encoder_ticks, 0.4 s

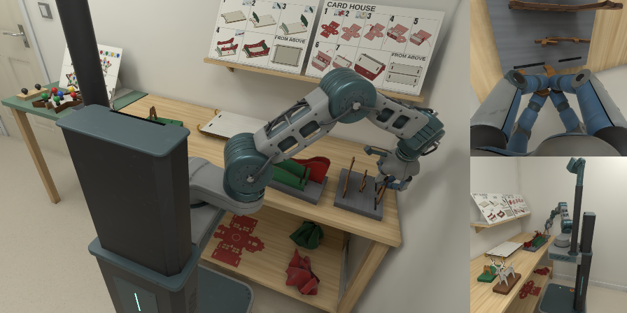R joints 95 -31 40 81 -30 43 7, 384 -558 931, 41 -1 -91, 61 -73 29, 8, tips 0 -12 158, 13 0 157, 0 15 157, -15 0 158. Torso joints 589. Base. Camera -475 -316 1487, 78 27 -57, 37 -93 6
3131,1692,2499,2968,1708,2542,2132,8,0,-12,158,13,0,157,0,15,157,-15,0,158,589,0,0,2048

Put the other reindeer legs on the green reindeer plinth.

3157,1602,2340,3058,1700,2589,2213,0,0,1,151,-4,0,148,0,-4,147,5,0,147,588,0,0,2048
